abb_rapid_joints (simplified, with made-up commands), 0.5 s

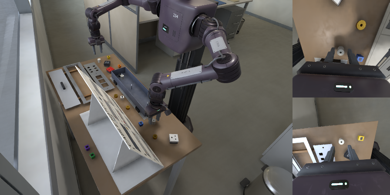R joints 62 79 -75 91 -78 -5 11, 416 -473 92, -1 0 -100, -100 0 1, 42. L joints 89 58 -120 109 -61 -10 48, 399 272 32, 0 0 -100, 100 0 0, 42. Torso joints 769. Base. Camera 841 774 830, -43 -58 -69, -83 55 6
T_ROB_R: MoveAbsJ [62.1,79.2,-74.9,91.3,-77.9,-5.5,11.0], v10, fine, tool0;
T_ROB_R: g_MoveTo 41.7;
T_ROB_L: MoveAbsJ [88.6,57.9,-119.6,108.5,-60.7,-10.0,48.4], v10, fine, tool0;
T_ROB_L: g_MoveTo 41.8;
Set_torso [769.4];
Set_base [0.0,0.0,0.0];

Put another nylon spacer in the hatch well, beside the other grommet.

T_ROB_L: MoveAbsJ [87.4,57.4,-119.8,107.7,-59.4,-10.9,48.0], v20, fine, tool0;
Set_base [0.1,0.0,0.0];
